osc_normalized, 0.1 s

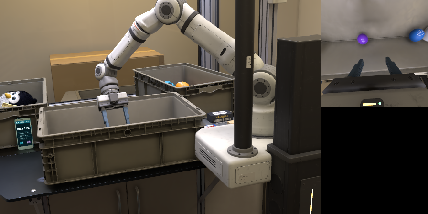R 326 446 170, -62 -3 -78, 2 -100 2, 66. Base. Camera -1005 674 626, 92 -27 -28, -30 -95 -5

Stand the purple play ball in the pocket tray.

[-0.003, 0.084, -0.084, 0.007, 0.012, 0.003, -0.21, 0.000, 0.000, 0.000]
